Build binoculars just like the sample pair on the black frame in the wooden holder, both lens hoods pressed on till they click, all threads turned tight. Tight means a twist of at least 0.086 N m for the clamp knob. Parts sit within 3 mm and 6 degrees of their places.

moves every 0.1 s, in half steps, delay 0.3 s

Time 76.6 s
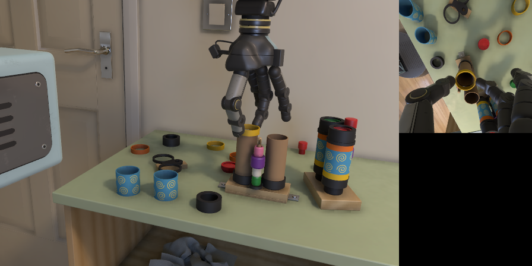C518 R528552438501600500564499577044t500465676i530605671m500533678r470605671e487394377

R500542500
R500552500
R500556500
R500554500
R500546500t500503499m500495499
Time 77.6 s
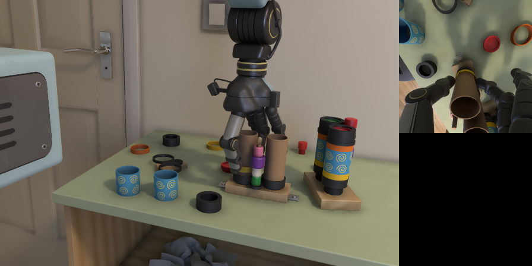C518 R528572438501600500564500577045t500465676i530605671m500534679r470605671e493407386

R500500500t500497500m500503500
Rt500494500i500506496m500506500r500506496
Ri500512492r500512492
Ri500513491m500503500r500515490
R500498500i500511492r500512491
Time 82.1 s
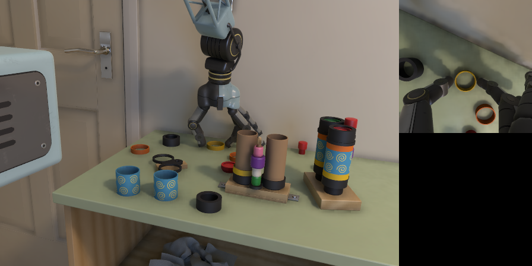C518 R515584504499598518600500503051t500461676i530624657m500536679r470622659e476441413

R500502498t500504499i500495505m500493498r500498501
R500490498i500493506r500496503
R502474498500498500500t500505499i500493506m500492498r500496503
R506448490500492500500i500493506r500499501
R509432478500486500500i500492506r500501500
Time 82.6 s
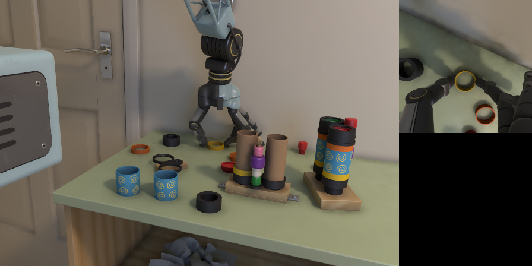C518 R515584504499598518600500503044t500464676i530622659m500532678r470618662e476441413

R519426455500470500500i500495504
R524430435498454502500
R532436421498446502500r500497502
R535444415500444502500i500501499r500496503
R535452409500442500500
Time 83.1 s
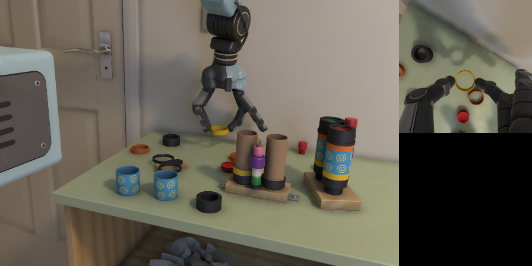C518 R517569497497598518598499520044t500465676i530612667m500532678r470614666e479429407

R537456407498442500500
R537458407498442502500
R537460407498442502500
R537464405498442502500
R537466405498444500500
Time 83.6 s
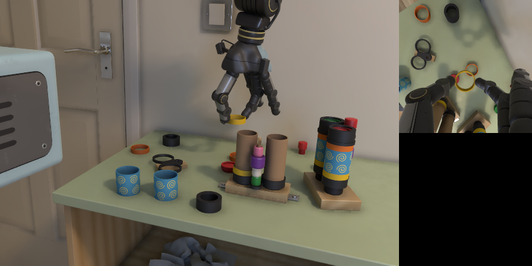C518 R526556475489598515575498566044t500465676i530610669m500532678r470610669e494412389

R537468405498444500500
R537472405498444502500
R535478409498450502500
R533488417498460500500
R526502437498474500500
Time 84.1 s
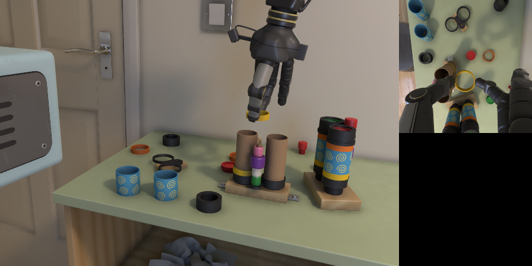C518 R536546450484598507533498594044t500465676i530609669m500532678r470610669e506402371

R517518455498488500500
R509528478498496500500
R502526490
R498516498
hold
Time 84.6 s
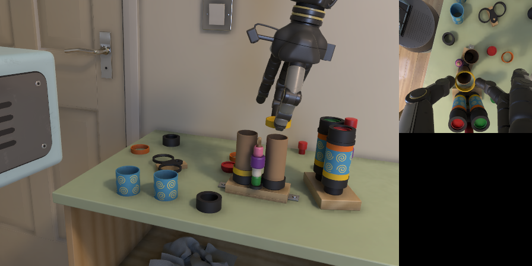C518 R543546433483599503507499600044t500465676i530609669m500532678r470610669e513398360

R502500500500500500500
hold
R500500500
R498504502
R496508504
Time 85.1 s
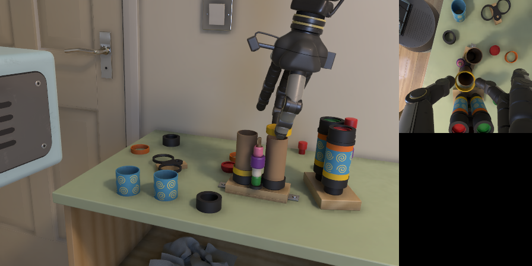C518 R543549432483599502507499600044t500465676i530609669m500532678r470610669e514400360

R498510504
R500510502
R500510500
R500512500
R500518500
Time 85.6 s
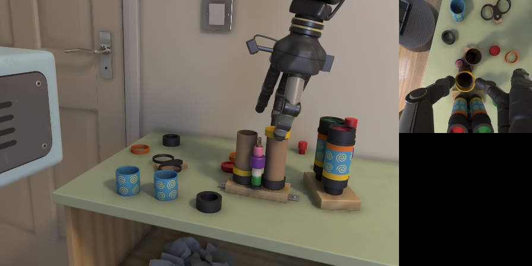C518 R543551433483598502507499600044t500465676i530609669m500532678r470610669e514401361

R500526498
R500536498
R498544500
R498552500
R500554500
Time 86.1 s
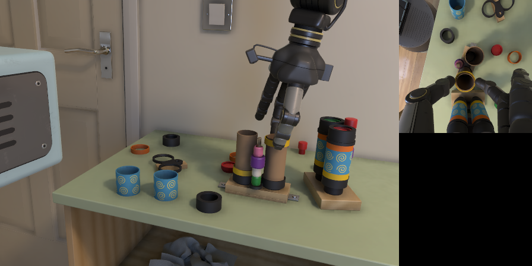C518 R543556433483598502507499600044t500465676i530609669m500532678r470610669e516403363

R500550500
R500542502t500504499i500503498m500495499
R500532500t500501500i500501499m500498500
R500520500t500499500i500501500m500499500
R500510498i500499501m500500499
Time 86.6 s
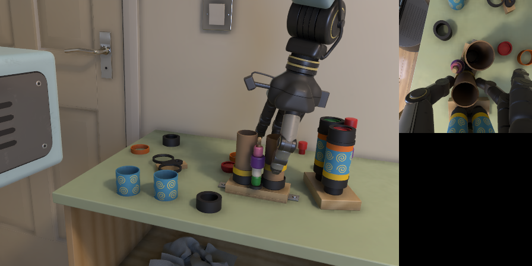C518 R543569433483598502507499600044t500464676i530609669m500532678r470610669e520411367

Rt500499500m500501500
Rt500499500m500501500
Rt500497500m500503500
Rt500494500i500505496m500506500r500505497
Rt500495500i500510492r500509493
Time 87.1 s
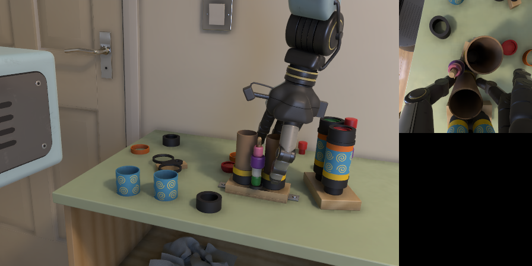C518 R543573433483598502507499600048t500463676i530609669m500534678r470610669e521415368

Ri500510492r500508493
Ri500510492r500509492
R500494500i500507494r500509492
R500482500r500508493
R500464500r500507494
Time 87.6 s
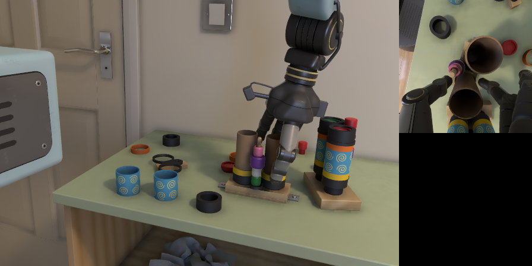C518 R543573433483599502507499600058t500458676i530618662m500540678r470615665e521414368

R500442500
R500424502i500501499
R500414500r500504496
R496418500t500498500m500502500
R490434498r500503497
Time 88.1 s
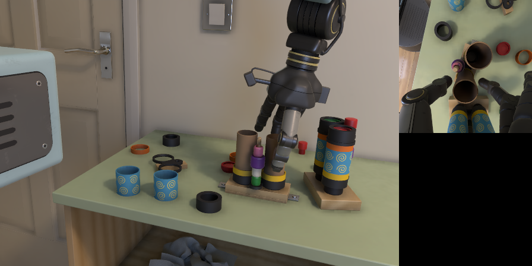C518 R543564433483599502507499600059t500458676i530624657m500540678r470622660e519410366

R478456499r500504496
R456476497500500498500
R432494496500500496500r500503497
R410508493498500492500
R402518493498500490500
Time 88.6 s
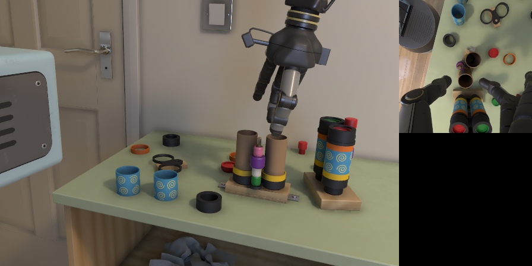C518 R539547433483599502507499600062t500456676i530625657m500541678r470622660e512398360

R398524493500500490500
R398530491500500492500r500503497
R398532491498500492500
R398536491498500490500
R402540493500500490500r500503497
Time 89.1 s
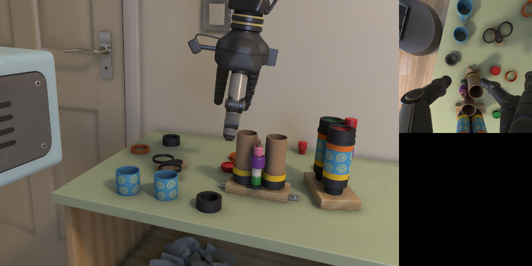C518 R515551430491600502507499600062t500456676i530625657m500541678r470621661e498390364

R412544493500498492500
R434550494498498494500r500503497
R456550495498500496500r500506495
R478542497500500498500
R492526498r500505496
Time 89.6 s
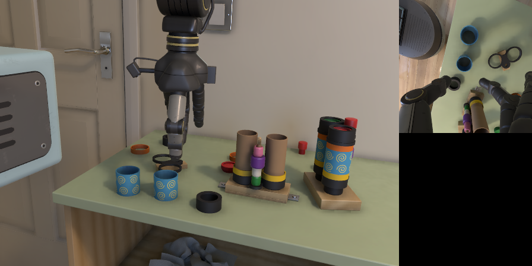C518 R491561428498600501507499600062t500456676i530625657m500541678r470618663e481389375

R500512500r500503497
hold
R500500500
hold
R500504500
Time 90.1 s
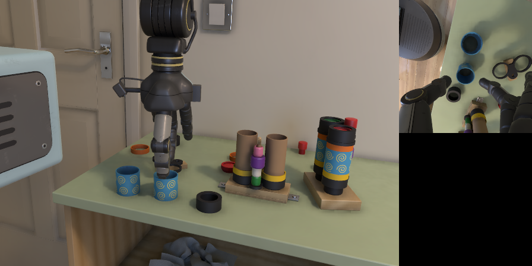C518 R487569428500600501507499600062t500456676i530625657m500541678r470624658e476394383

R500512500
R498522500
R498532500
R498536500
R500534500
R500526500t500503500m500497500
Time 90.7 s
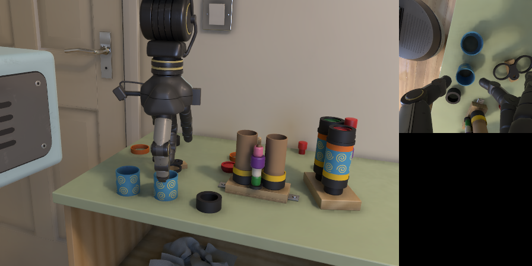C518 R486572428500600501507499600062t500456676i530625657m500541678r470625657e477396385

R502516500t500506500m500495500
R500508500m500495500
Rt500506500m500495500
R500500500t500506500m500494500
Rt500506500m500494500
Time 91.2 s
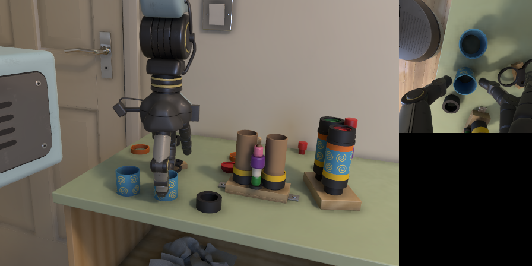C518 R486579428500600501507499600058t500458676i530625657m500539678r470625657e478402390

Rt500506500m500494500
Rt500503499i500499501m500495499r500499501
Rt500504499i500494505m500493498r500493506
R500494500t500504498i500493506
R500482500i500492506r500492506
R502464500i500492506r500492506
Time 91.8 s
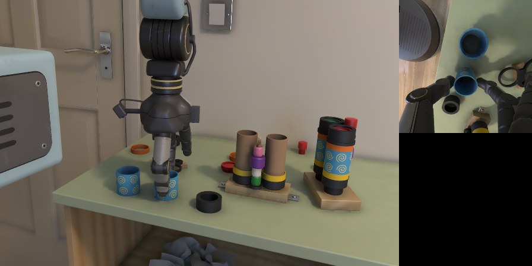C518 R486580428500600501507499600046t500465677i530624657m500534679r470625657e478402390

R506444500i500492506r500492506
R512428500i500493505r500492505
R524416501i500493505r500494504
R542412503
R564420504i500496502r500497502
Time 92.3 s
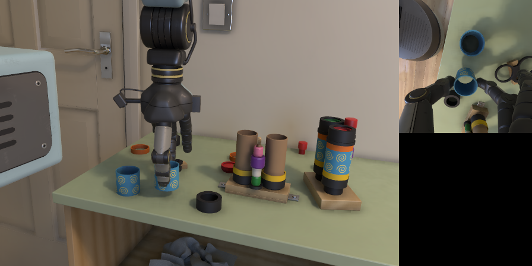C518 R487573428500600501507499600045t500465676i530613666m500533678r470613666e477397385

R576432506
R586444507
R592452507
R596460507
R598466507
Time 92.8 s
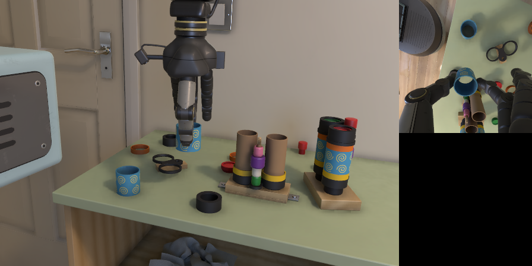C518 R499552429500600501507499600045t500465676i530605671m500533678r470606671e480385370

R598470507
R596476507
R590484507
R578498506
R556514504
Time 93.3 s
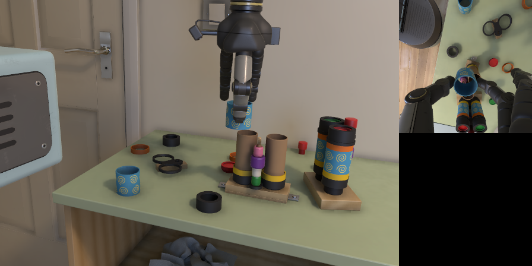C518 R524541431499600501507499600045t500465676i530605671m500533678r470606671e491385363

R534526501
R514528500
R504524500
R500512500
hold
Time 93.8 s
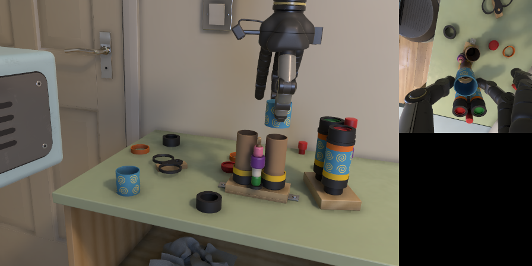C518 R542542433499600501507499600045t500465676i530605671m500533678r470606671e500391363

hold
R498504500
R496510502502500500500
R496512502
R498510500502500500500
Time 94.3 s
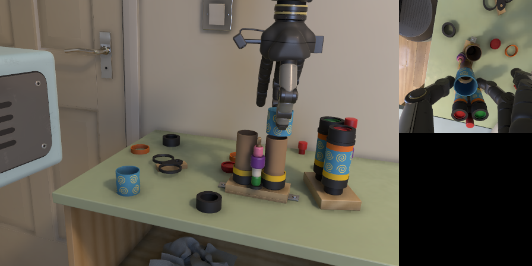C518 R543545432500600501507499600045t500465676i530605671m500533678r470606671e501392365

R500512500
R500516500
R500524498
R500532498
R500542500
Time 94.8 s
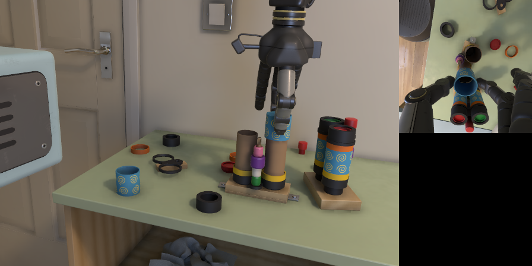C518 R542548433500600502507498600045t500465676i530605671m500533678r470606671e502393365

R500552500
R498552500
R498548500t500503500m500495499
R500534500t500501500m500498500
R500524500t500499500m500501500
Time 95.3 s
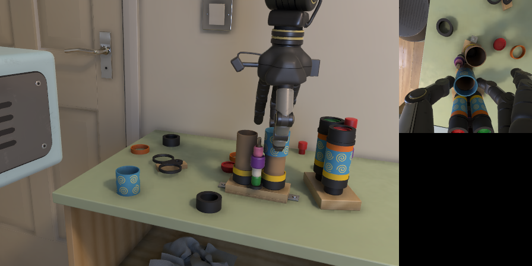C518 R542557433500600502507498600045t500465676i530605671m500533678r470606671e505399369

R500510500
Rt500499500m500501500
Rt500499500m500501500
Rt500497500m500503500
Rt500494500i500506496m500506500r500506496
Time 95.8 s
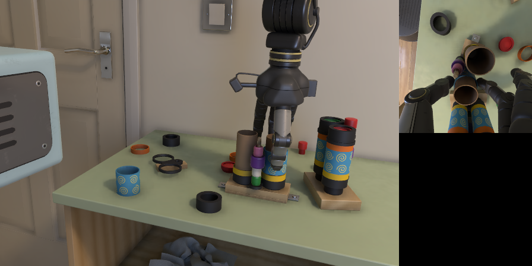C518 R542566433500600502507498600048t500463676i530605671m500535679r470605671e507404373

Rt500495500i500512492m500505500r500512492
Rt500497500i500515490r500515490
R500498500i500512491m500501500r500512491
R500486500i500508494r500507494
R500470500r500504496
